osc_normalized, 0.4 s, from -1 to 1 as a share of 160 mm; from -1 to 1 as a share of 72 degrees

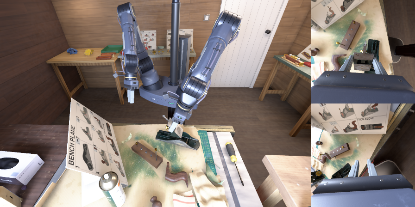R 399 -109 192, 41 11 -90, -46 -83 -32, 24. L 476 183 183, 6 -34 -94, -99 -15 -1, 59. Base. Camera 939 345 670, -71 -38 -59, -44 90 -5

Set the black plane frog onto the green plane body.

[0.002, 0.000, -0.001, 0.000, 0.000, 0.000, 0.56, -0.286, 0.036, -0.356, -0.001, 0.002, -0.023, 0.12, 0.000, 0.000, 0.000]
